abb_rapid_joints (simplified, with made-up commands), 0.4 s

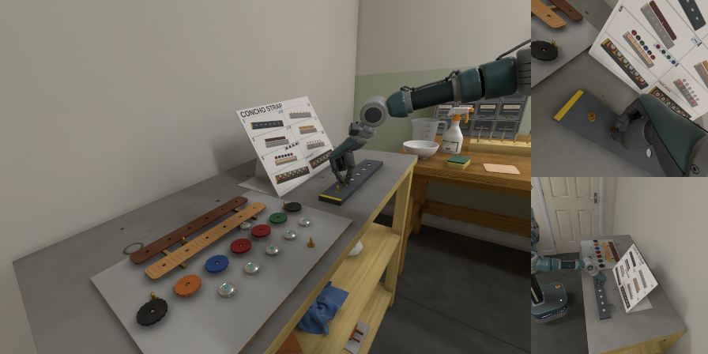R joints 59 97 -74 95 85 -47 14, 427 -542 34, -16 3 -99, 96 -21 -16, 0, tips 15 37 125, 16 55 125, 7 44 67, -10 42 59, -21 40 54. Torso joints 655. Base. Camera 283 194 352, 47 -80 -37, -88 -47 -9
MoveAbsJ [59.0,96.8,-74.5,94.6,85.4,-47.3,13.9], v10, fine, tool0;
g_MoveTo 0.0;
Set_thumb [15.3,37.3,124.8];
Set_index [16.2,55.0,125.3];
Set_middle [6.6,43.9,66.7];
Set_ring [-9.6,41.7,59.4];
Set_little [-21.4,40.2,53.9];
Set_torso [655.1];
Set_base [0.0,0.0,0.0];

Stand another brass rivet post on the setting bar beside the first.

MoveAbsJ [58.9,96.5,-74.5,94.2,85.3,-47.2,13.8], v10, fine, tool0;
g_MoveTo 0.5;
Set_thumb [15.3,38.2,123.6];
Set_index [16.3,53.0,124.6];
Set_middle [6.6,43.9,70.3];
Set_ring [-9.5,40.4,62.5];
Set_little [-21.1,39.1,56.7];
